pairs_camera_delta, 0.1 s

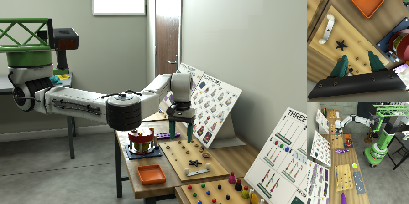R 112 143 1179, 0 96 28, -91 -11 39, 62. Base. Camera 564, -1 -96 -27

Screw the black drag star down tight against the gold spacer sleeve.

position x=+36 y=+34 z=-22 rotation rx=-0.2 ry=-21.5 rz=-6.8 | base forward=+0 left=+0 turn_left=+0.0
